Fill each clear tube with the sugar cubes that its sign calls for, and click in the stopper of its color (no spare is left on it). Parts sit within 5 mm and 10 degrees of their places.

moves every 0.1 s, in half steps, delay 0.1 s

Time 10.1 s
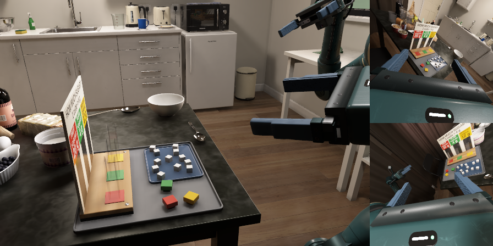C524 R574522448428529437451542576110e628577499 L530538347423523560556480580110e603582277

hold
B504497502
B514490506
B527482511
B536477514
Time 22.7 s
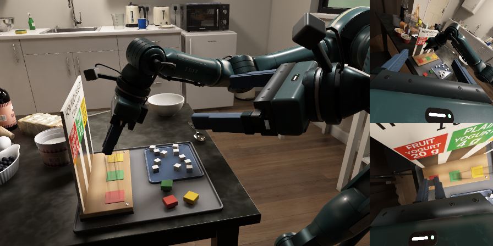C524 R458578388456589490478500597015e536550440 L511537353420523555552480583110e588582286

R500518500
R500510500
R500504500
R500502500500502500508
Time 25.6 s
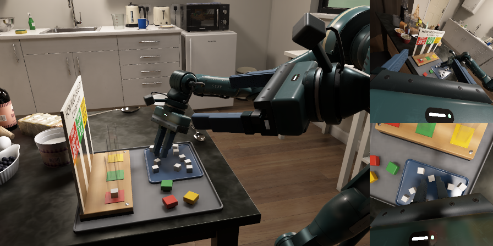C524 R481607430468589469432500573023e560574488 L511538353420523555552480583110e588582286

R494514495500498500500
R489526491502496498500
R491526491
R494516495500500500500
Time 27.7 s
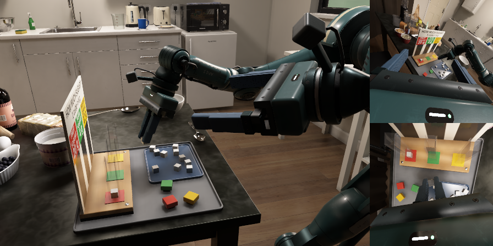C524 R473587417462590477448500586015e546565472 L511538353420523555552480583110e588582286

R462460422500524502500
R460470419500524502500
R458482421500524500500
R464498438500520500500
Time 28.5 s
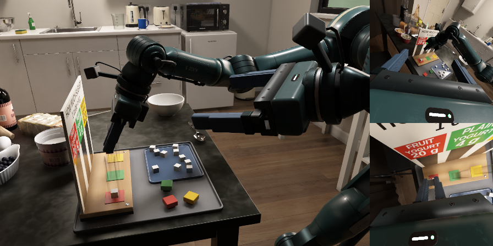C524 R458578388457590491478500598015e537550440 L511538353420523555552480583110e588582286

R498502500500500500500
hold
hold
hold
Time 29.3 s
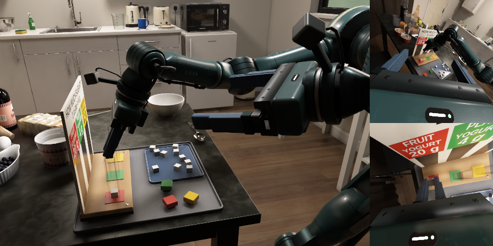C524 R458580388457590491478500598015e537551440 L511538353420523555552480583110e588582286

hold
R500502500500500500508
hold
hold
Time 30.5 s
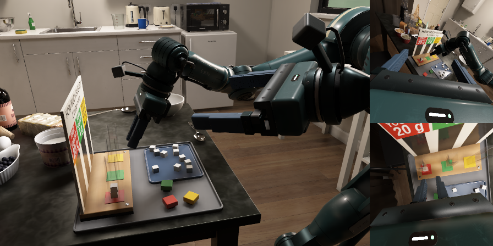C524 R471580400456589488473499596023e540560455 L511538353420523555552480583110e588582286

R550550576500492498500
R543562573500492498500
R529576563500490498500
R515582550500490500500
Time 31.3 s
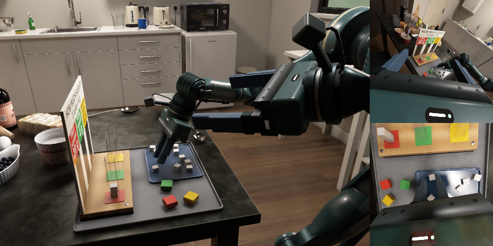C524 R481606421459590483462500593023e556575481 L511538353420523555552480583110e588582286

hold
hold
R500500500
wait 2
R494514497500498500500
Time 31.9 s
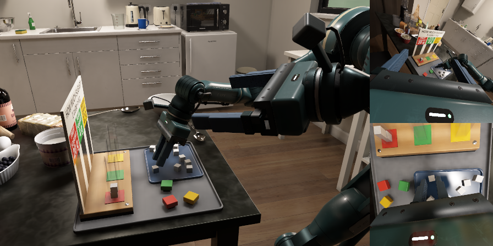C524 R481607421459589483462500593023e557576480 L511538353420523555552480583110e588582286

R488526497e499510486
R488524497
R492516497
R496508498
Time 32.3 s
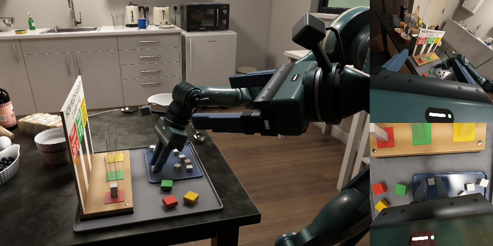C524 R479611420459590483461500592023e557577479 L511538353420523555552480583110e588582286

hold
hold
R500500500500500500490
R500500500
hold
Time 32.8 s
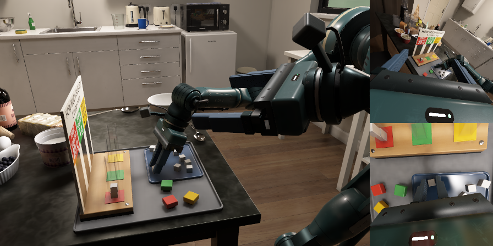C524 R479612420459589483461500592023e557578478 L511537353420523555552480583110e588582286

hold
R500496500
R498474498500502500500
R497446494500504500500
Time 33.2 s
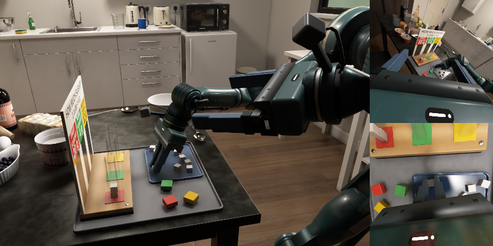C524 R479611420459590483461500592015e557577478 L511538353420523555552480583110e588582286

R490422481500506500500
R481412468500508498500
R473412455500510498500
R468418446500510500500
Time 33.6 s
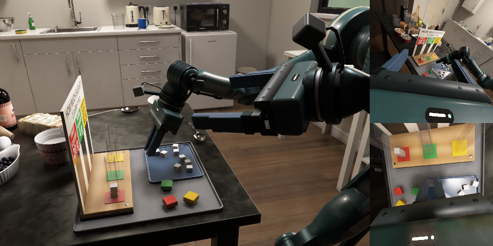C524 R475594415459590485466500594015e550572474 L511538353420523555552480583110e588582286

R463428436500508500500
R457440429500508500500
R452454422500510502500
R450468422500510502500
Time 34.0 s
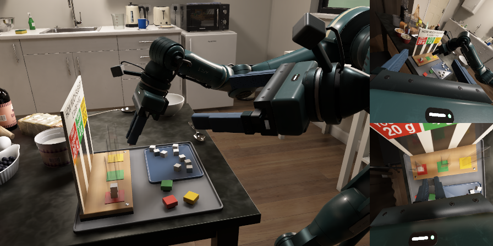C524 R467579400458590488473500596015e540560458 L511538353420523555552480583110e588582286

R456490437500508502500
R466508458500506502500
R480514482
R492510495500500500500
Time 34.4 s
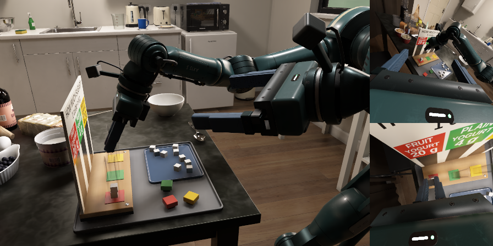C524 R458577388457590491478500598015e536551441 L511538353420523555552480583110e588582286

R498506500
hold
hold
R500510500
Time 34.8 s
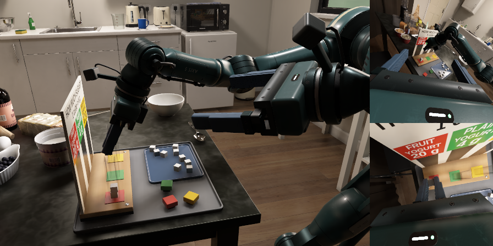C524 R458578388457590491478500598015e537550440 L511537353420523555552480583110e588582286

R500518500
R500518500
R500512500e499500506
R500506500e499496508
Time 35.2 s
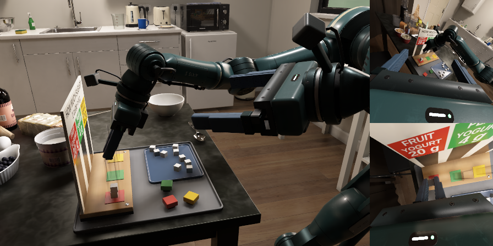C524 R458581388457590491478500598015e537552440 L511538353420523555552480583110e588582286

R500500500500500500508
R500500500
hold
hold
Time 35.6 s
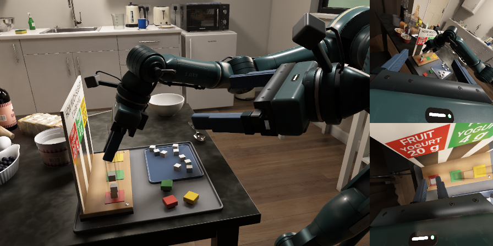C524 R458582388457590491478500598023e537551441 L511538353420523555552480583110e588582286

R502498502500502500500
R519488512500510500500
R539478528500518500500
R553484554500526500500e507522567
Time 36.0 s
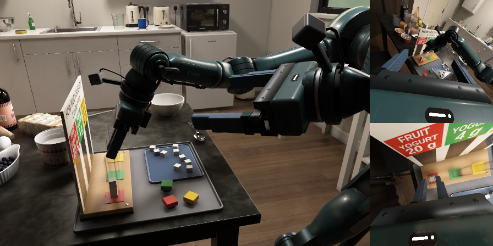C524 R460581389457590492481500598023e537552443 L511538353420523555552480583110e588582286

R560498575500530500500e511522586
R561512585500532500500e514514594
R559524587500534498500e518506592
R553534588500534498500e525506587
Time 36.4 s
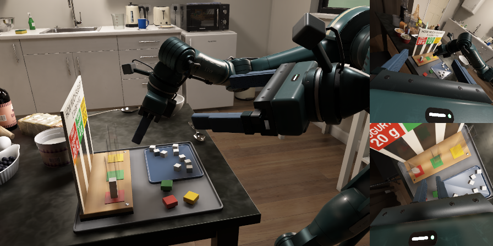C524 R472580404455589501502500600023e539556460 L511538353420523555552480583110e588582286

R549542590500534498500e532516578
R543550589500532498500
R535556586500532498500
R524564581500534498500
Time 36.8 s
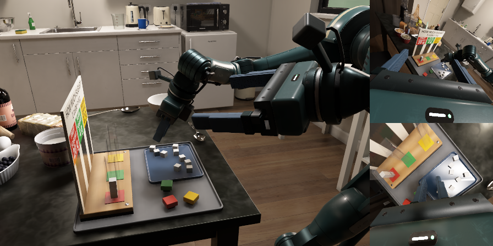C524 R483590425457589513530500595023e545559477 L512538353420523555552480583110e588582286

R514570572500532498500
R504564553500526500500
R496550534500520500500
R494528515
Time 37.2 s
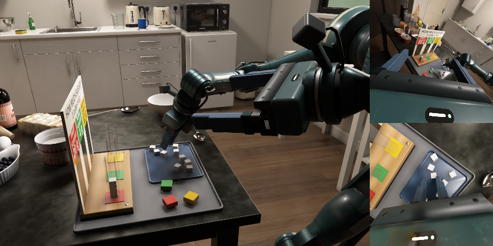C524 R486604439462590522550500587023e553565485 L511538353420523555552480583110e588582286

R496512504
hold
R498500500500500500500
R500500500
hold
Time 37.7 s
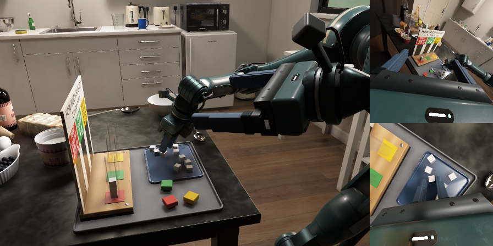C524 R485606440463590523552500585023e553566485 L511537353420523555552480583110e588582286

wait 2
R496514504502504500500
R491526507
R491526505500502500500
R494518503
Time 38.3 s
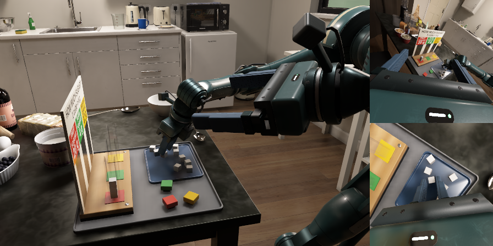C524 R484609441463590525554499584023e553567484 L511538353420523555552480583110e588582286

R496508502
hold
hold
R500500500500500500490
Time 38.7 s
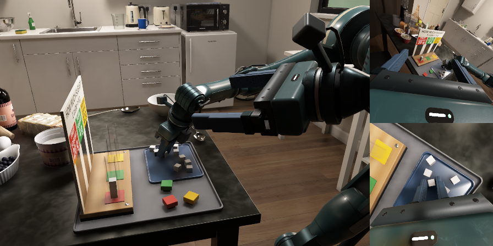C524 R483612441463590524554499584023e553568484 L511538353420523555552480583110e588582286

hold
hold
hold
R500496500
R499472494500494500500
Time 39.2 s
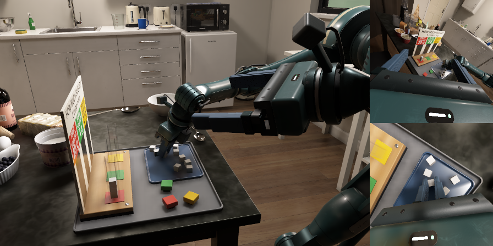C524 R483612441463590524554499584015e553568484 L511538353420523555552480583110e588582286

R495444487500486500500
R485424470500476500500
R477414449500468500500
R471416433500466500500
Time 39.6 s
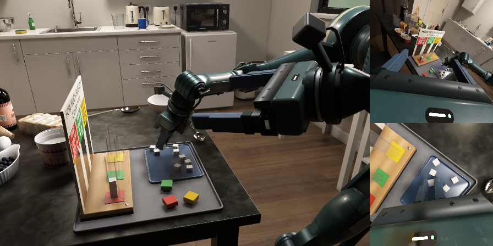C524 R482601438461590521545499589015e551564484 L512537353420523555552480583110e588582286

R466428422500466500500
R461438413500466500500
R457446409500466500500
R456456405498466500500
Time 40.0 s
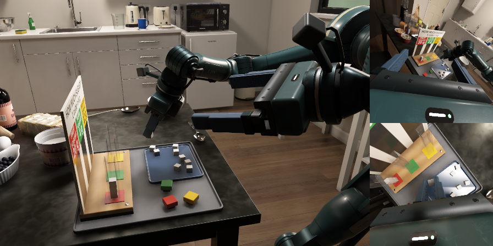C524 R474585422457590510521499598015e543556474 L511538353420523555552480583110e588582286

R456464403498466500500
R454474403500466500500
R452484404500466500500
R460500423500472502500
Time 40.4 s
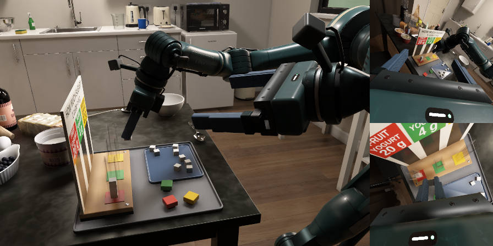C524 R466577403456590499498500600015e536548456 L511538353420523555552480583110e588582286

R469512448500480502500
R482514476498488502500
R493508493
R498506502500500500500
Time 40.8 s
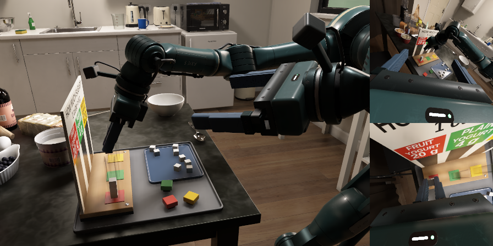C524 R458578388457590491478500598015e535544444 L511538353420523555552480583110e588582286

R498502500
hold
hold
hold
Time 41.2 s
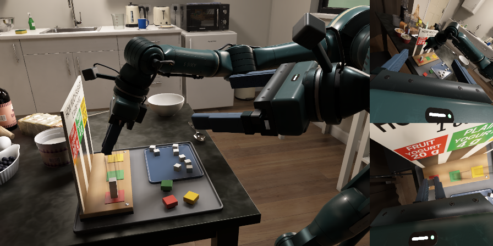C524 R458578388457590491478500598015e535544443 L511537353420523555552480583110e588582286

R500510500
R502518500
R502518502
R500512502
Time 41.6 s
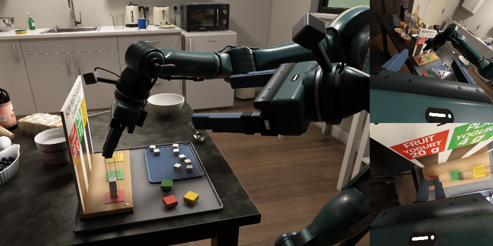C524 R458581388457590491478500598015e535545443 L511538353420523555552480583110e588582286

hold
R500502500500500500508
hold
hold
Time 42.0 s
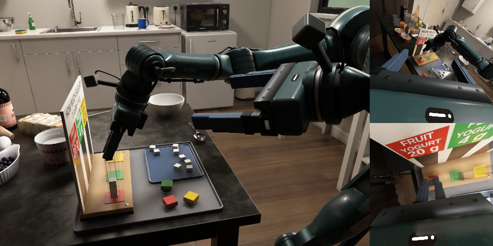C524 R458582388457590491478500598020e535546444 L511538353420523555552480583110e588582286

hold
R504498502
R519490512
R537480526500502500500
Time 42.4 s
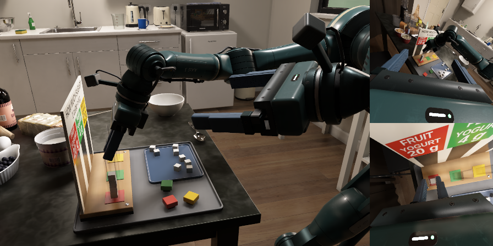C524 R458582388457590491478500598023e535546444 L511538353420523555552480583110e588582286

R555482546
R565492565500502500500
R566506577500504498500
R564514579e531532590
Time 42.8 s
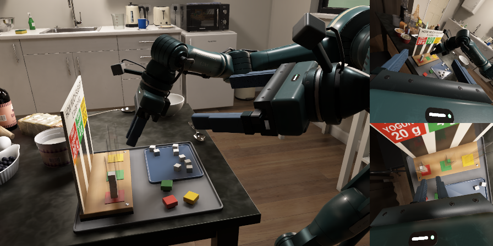C524 R471578400456590492480500598023e537550460 L511537353420523555552480583110e588582286

R562520581500502498500e539532589
R558526583500502498500
R556530582500504498500
R552536582
